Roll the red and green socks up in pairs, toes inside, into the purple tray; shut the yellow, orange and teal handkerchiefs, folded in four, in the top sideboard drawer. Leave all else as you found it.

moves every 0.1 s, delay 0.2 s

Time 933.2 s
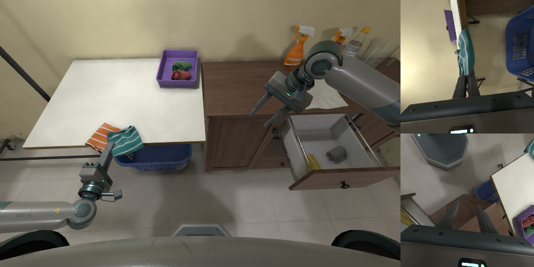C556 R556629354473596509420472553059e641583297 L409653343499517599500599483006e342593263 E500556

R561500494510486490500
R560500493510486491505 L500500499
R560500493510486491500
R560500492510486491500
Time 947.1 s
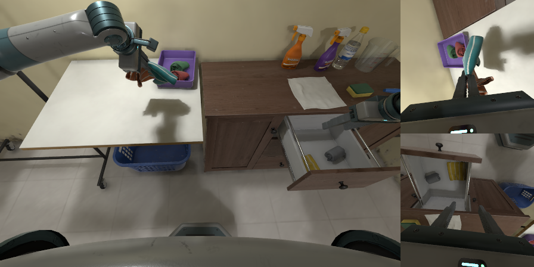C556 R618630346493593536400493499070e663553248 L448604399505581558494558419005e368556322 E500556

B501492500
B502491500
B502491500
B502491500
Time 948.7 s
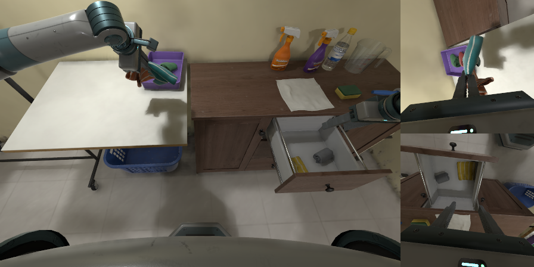C556 R618630346493593536400493499070e663553248 L448604399505581558494558419005e369556322 E500556

B501491500
B501492500
B501492500
L499499499 B502493500
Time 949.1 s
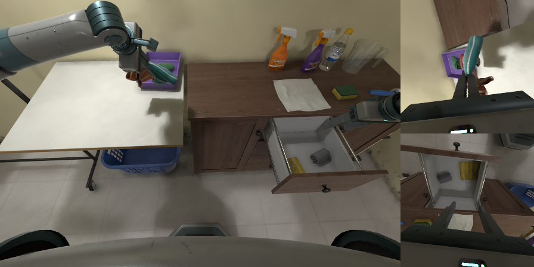C556 R618630346493593536400493499070e663553248 L448604399505581558494558419005e369556322 E500556

B501493500
B501494500
B501495500
B501496500
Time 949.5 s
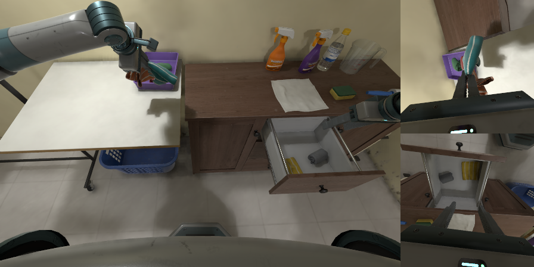C556 R618630346493593536400493499070e663553248 L448604399505581558494558419005e369556322 E500556

B501497500
B500498500
B500498500
hold
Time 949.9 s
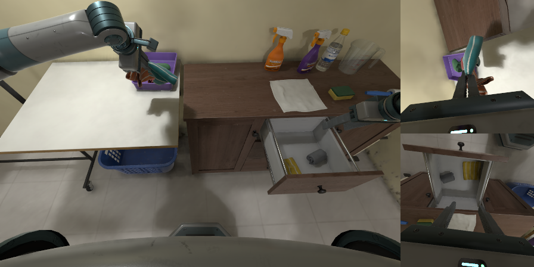C556 R618630346493593536400493499070e663553248 L448604399505581558494558419005e369556322 E500556

B501498500
B502492500
B503483500
B504474500
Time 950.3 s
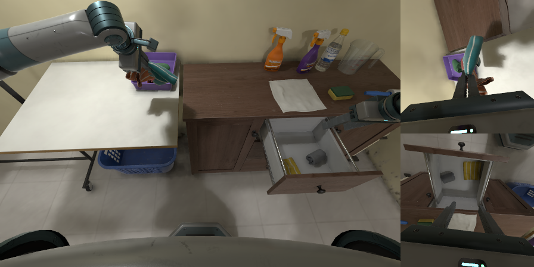C556 R618629346493593536400493499070e664553248 L448604399505581558494559419005e370556322 E500556

B506466500
B508458500
B509451500
B510445500
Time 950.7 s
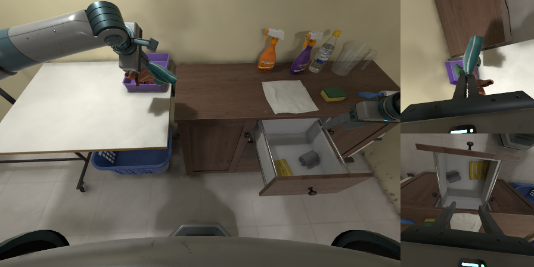C556 R618629346493593536400493499070e664553248 L448604399505581558494559419005e369556322 E500556

B511441500
B511437500
B511434499
B512433499
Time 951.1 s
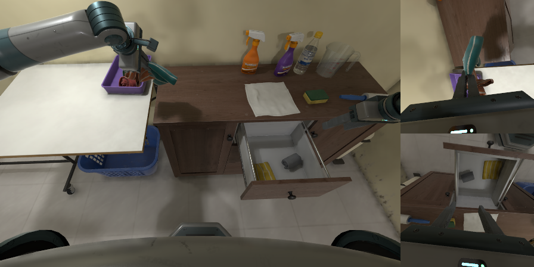C556 R618630346493593536400493499070e660553247 L448604399505581558494558419005e365556321 E500556

B513433500
B512434500
B511436500
B511439500
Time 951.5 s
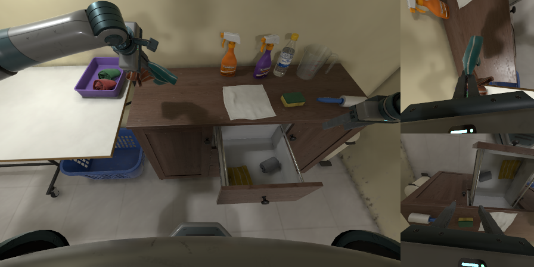C556 R618630346493593536400493499070e663553248 L448604399505581558494558419005e369556322 E500556

B511443500
B509449500
B508456500
B507463500
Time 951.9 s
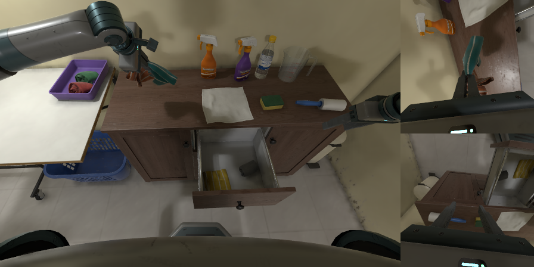C556 R617630346493593536400493499070e660553247 L448604399505581558494558419005e365556321 E500556

B505471500
B503480500
B502489500
hold
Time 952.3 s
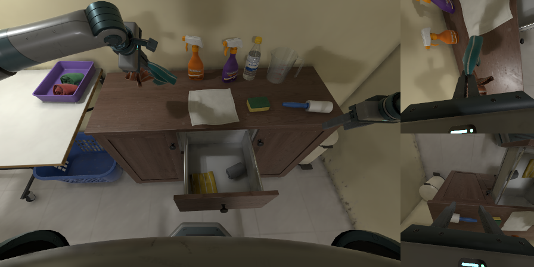C556 R617630346493593536400493499070e662553248 L447604399505581558494558419005e367556322 E500556

hold
hold
hold
hold
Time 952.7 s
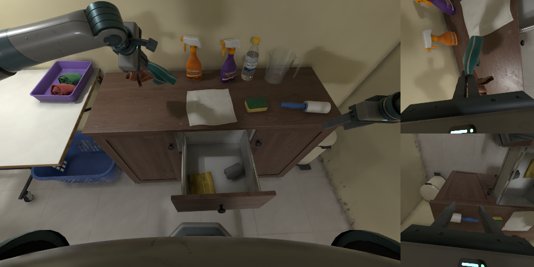C556 R618629346493593536400493499070e664553248 L448604399505581558494558419005e369556322 E500556

R500499499 L500499499
hold
R498498499
hold
